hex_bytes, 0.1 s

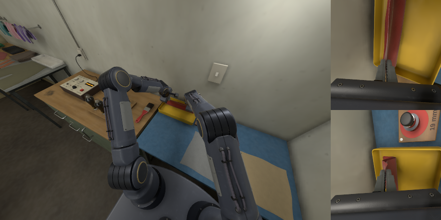R 200 614 559, 24 86 44, -40 50 -77, 2. L 28 615 649, 23 86 45, -40 50 -76, 2. Base. Camera 1538, 0 76 65, 100 0 0

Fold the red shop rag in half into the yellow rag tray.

8008358107EC7EC80BFFF800832806800800800FF2800800800
